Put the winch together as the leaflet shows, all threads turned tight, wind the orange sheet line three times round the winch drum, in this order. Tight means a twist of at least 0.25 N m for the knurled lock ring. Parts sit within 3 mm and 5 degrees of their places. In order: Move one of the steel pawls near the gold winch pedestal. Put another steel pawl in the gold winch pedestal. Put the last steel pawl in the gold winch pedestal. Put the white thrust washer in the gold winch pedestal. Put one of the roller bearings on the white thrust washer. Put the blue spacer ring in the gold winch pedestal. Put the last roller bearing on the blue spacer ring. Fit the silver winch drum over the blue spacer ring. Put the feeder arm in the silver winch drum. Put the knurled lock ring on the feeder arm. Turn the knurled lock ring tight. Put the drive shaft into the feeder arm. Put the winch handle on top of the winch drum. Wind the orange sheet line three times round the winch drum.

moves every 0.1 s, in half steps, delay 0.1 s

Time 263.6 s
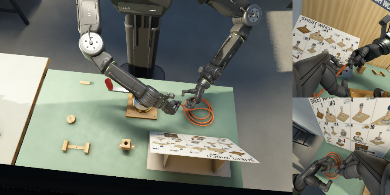C565 R546712340568544559519567428000t512540603i519536603m505540604r492536547l482535543e453658378 L552718345413547486484500599026t513487590i514434591m506463562r491466555l481466549e623666430

L504494504
L518488506
R492500500494500504500e498506502 L538478509
R482506494486502510500e490504500 L562462513
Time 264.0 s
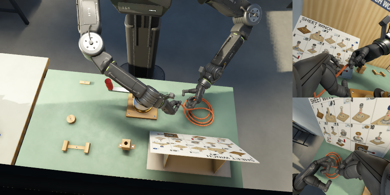C565 R546712340568544559519567428000t512540603i519536603m505540604r492536547l482535543e453659378 L553717346413547486484500599026t513487590i514434591m506463562r491466555l481466549e624663431

R470514487476504518500e484494496 L578450517500494500500
R462518481470504525500e480480494 L584444514500484498500
R456522479465506529500 L580444512500472498500
R454524477463506531500 L576448511500462496500
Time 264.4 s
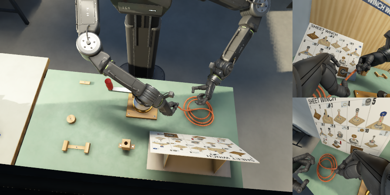C565 R541715337564558551511559420000t512540603i519536603m505540604r492536547l482535543e450656377 L566710347414548482479500598026t513487590i514434591m506463562r491466555l481466549e628652437

R450524475463506531500 L572452511502456496500
R445524473463506531500 L572456509502452496500
R433524465465506529500 L572456509502450496500
R415522454466506519500 L570458507502448496500e466552581
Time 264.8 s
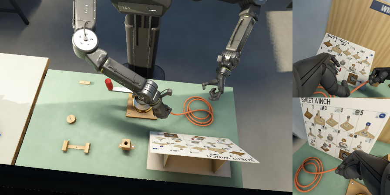C565 R533720332553577535499542409000t512540603i519536603m505540604r492536547l482535543e447651375 L578702348422550462456499590026t513487590i514434591m506463562r491466555l481466549e626656453

R393520446472508509500 L568458507502448494500e463554569
R377518450476510496500 L566458505502448494500e461556555
R363520459478514486500 L566458505504448496500e461556541
R359520471478518476500 L566458505504450496500
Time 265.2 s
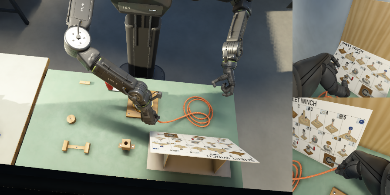C565 R516724323551584519493526404000t512540603i519536603m505540604r492536547l482535543e434651377 L591696348437553443433500574026t513487590i514434591m506463562r491466555l481466549e620664463

R358522485479520468500 L566458505504450496500
R364520503483518462500 L566458505504448496500
R370520516485518458500 L562460505504450498500
R381522528489516454500 L556464503502456498500
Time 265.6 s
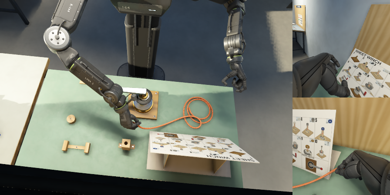C565 R494727320566575504487518402000t512540603i519536603m505540604r492536547l482535543e413659387 L602689347456556430415500552026t513487590i514434591m506463562r491466555l481466549e616672464

R387522540491512452500 L542472503502466498500e496518482
R395522550495510450500
R401522558497506448500 L510490502
R409522568499504448500e445526577
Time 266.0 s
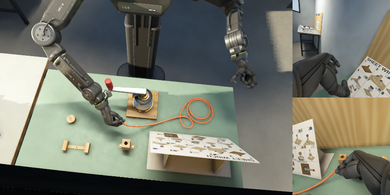C565 R476730326583555496484517403000t512540603i519536603m505540604r492536547l482535543e400667402 L609685347470557424407500537026t513487590i514434591m506463562r491466555l481466549e615674463

R417520578501500448500
R428520589505498448500
R440518601509494450500
R450516615513490452500
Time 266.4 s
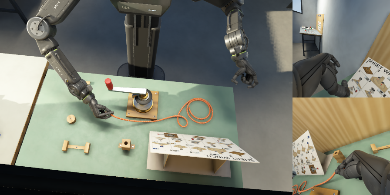C565 R463732339596529496490522403000t512540603i519536603m505540604r492536547l482535543e392670413 L609685347471557424407500536026t513487590i514434591m506463562r491466555l481466549e615674462

R464514627515486456500
R481510634517484460500
R501504638521482468500
R523498640524478476500
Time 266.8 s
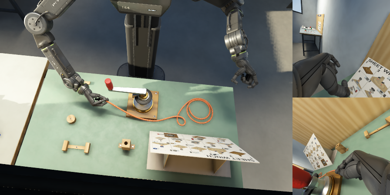C565 R458734359600506505503531405000t512540603i519536603m505540604r492536547l482535543e388670422 L609685347471557424407500536026t513487590i514434591m506463562r491466555l481466549e615674462

R543490635526476486500
R562486627528474497500
R578480617528474509500
R594472604526474520500
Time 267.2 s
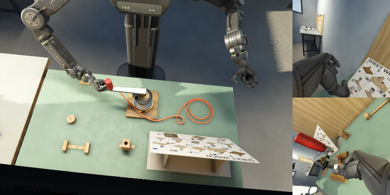C565 R465732381598497517517545412000t512540603i519536603m505540604r492536547l482535543e384667427 L609685347471557424407500536026t513487590i514434591m506463562r491466555l481466549e615674462

R606466590527476528500
R613460574525476534500
R617458556521478540500
R619458542517480542500
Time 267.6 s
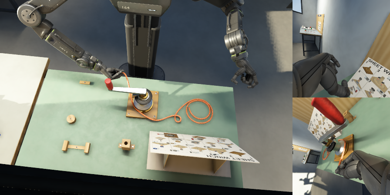C565 R482727396595508530520560422000t512540603i519536603m505540604r492536547l482535543e384663423 L609685347471557423407500536026t513487590i514434591m506463562r491466555l481466549e615674462

R621458528515480546500
R620456516513482546500
R620458502509484548500
R624460488505486548500
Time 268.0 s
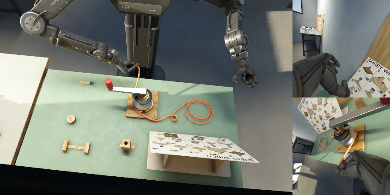C565 R501721400587528541511570430000t512541603i519536603m505540604r492536547l482535543e395664405 L609685347471557424407500536026t513487590i514434591m506463562r491466555l481466549e615674462

R626464474499488548500
R627466458495490548500
R625468442489490544500
R619466426485492540500e670440415
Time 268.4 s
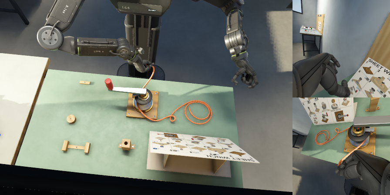C565 R522717395573550547496571430000t512541603i519536603m505540604r492536547l482535543e421661384 L609685347471557424407500536026t513487590i514434591m506463562r491466555l481466549e615674462

R604466410481492532500e651434439
R590466396476492526500e627438460
R570474385474492518500e600450476
R550486373472490513500e576466487
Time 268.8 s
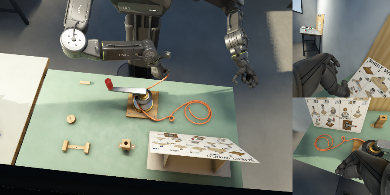C565 R538712379560567544487562423000t512541603i519536603m505540604r492536547l482535543e443651376 L610685347471557424407500536026t513487590i514434591m506463562r491466555l481466549e615674462

R528504367472490509500e556478493
R505522366472488507500e532508501 L498498502
R483536366474488504500e512532508
R462546371474488502500e500540508
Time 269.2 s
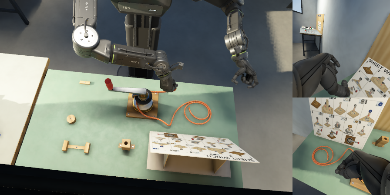C565 R543714358553576538490550414000t512541603i519536603m505540604r492536547l482535543e450650375 L610685347471557424407500536026t513487590i514434591m506463562r491466555l481466549e615674462

R442552377476488502500e488534508
R424550385476490502500e478524506
R408546394476494502500
R392542406476498500500
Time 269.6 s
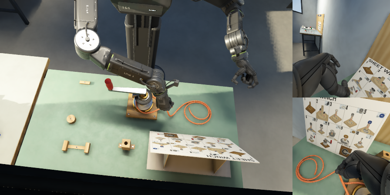C565 R535721337549581532495539408000t512541603i519536603m505540604r492536547l482535543e448654376 L610685347471557424407500536026t513487590i514434591m506463562r491466555l481466549e615674462

R380540420476504498500
R369534434476510492500
R363530451478514486500e400520524
R357526467478518476500e383524538
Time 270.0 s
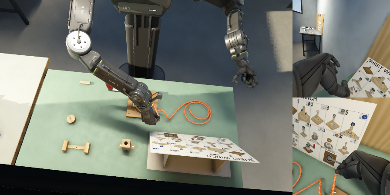C565 R516728324551584520493527404000t512541603i519536603m505540604r492536547l482535543e435658379 L610685347470557424407500536026t513487590i514434591m506463562r491466555l481466549e615674463

R358522481479520468500e379536552
R360520497483520462500
R366518511485518458500
R376518526487516454500
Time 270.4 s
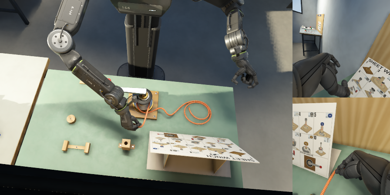C565 R494731320566575505487518403000t512541603i519536603m505540604r492536547l482535543e415664388 L609685347470557424407500536026t513487590i514434591m506463562r491466555l481466549e615674463

R387518540491512452500
R395518552493510450500
R403516562497508448500
R409516570499504448500
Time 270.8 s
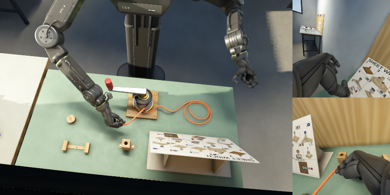C565 R476734326583555496484517403000t512541603i519536603m505540604r492536547l482535543e401670402 L609685347470557424407500536026t513487590i514434591m506463562r491466555l481466549e615674462

R421514571501502452500e455500551
R435512567503500458500e467502541
R455508555503498468500e479504530
R475504534
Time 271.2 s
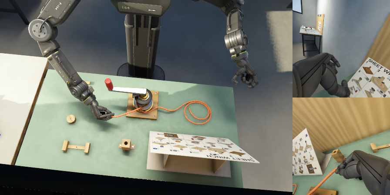C565 R464735336595532495488521403000t512541603i519536603m505540604r492536547l482535543e395670410 L609685347471557424407500536026t513487590i514434591m506463562r491466555l481466549e615674462

hold
hold
hold
hold
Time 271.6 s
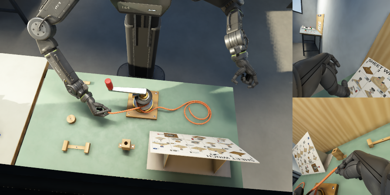C565 R462735339596527496490522403000t512541603i519536603m505540604r492536547l482535543e394670411 L609685347471557424407500536026t513487590i514434591m506463562r491466555l481466549e615674462

hold
R490500522502498492500
R483502544506496482500
R474506581509492470500
R472508607513488464500
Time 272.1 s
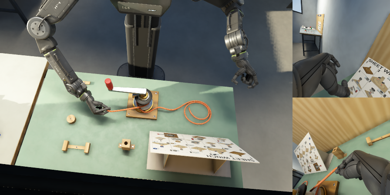C565 R460736345598519498493525403000t512541603i519536603m505540604r492536547l482535543e393670413 L609685347471557424407500536026t513487590i514434591m506463562r491466555l481466549e615674462

R480506628517484462500
R497504640521480468500
R519500642524478476500
R537498637526476486500
